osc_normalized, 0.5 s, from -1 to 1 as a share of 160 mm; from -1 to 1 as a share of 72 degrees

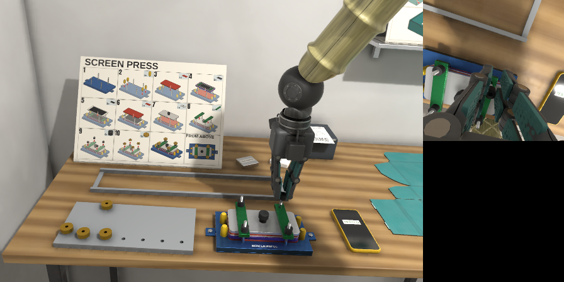R 650 -241 94, -1 0 -100, -48 -88 0, 15. Base. Camera 172 249 533, 76 -47 -46, -49 -87 7

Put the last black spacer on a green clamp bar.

[-0.005, -0.013, -0.072, 0.039, -0.020, 0.000, 0.88, 0.000, 0.000, 0.000]
